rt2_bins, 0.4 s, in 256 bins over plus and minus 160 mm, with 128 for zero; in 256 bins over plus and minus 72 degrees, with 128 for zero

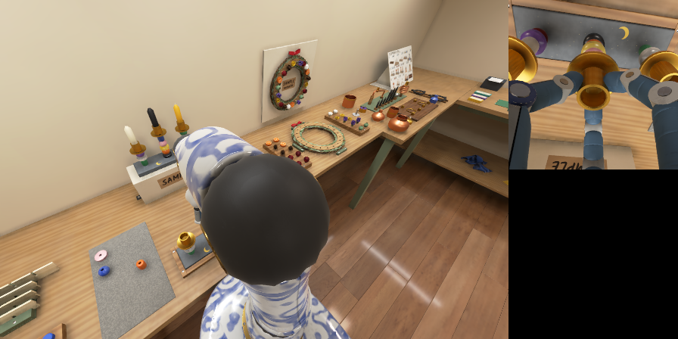R 367 6 161, 1 0 -100, 37 93 0, 21, tips 0 -19 146, 16 10 146, -16 9 146. Base. Camera 6 101 682, 58 -43 -69, -60 -80 0

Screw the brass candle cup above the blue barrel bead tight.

0 127 128 128 128 128 43 219 128 128 128 128 128 128 128 128 128 128 128 128
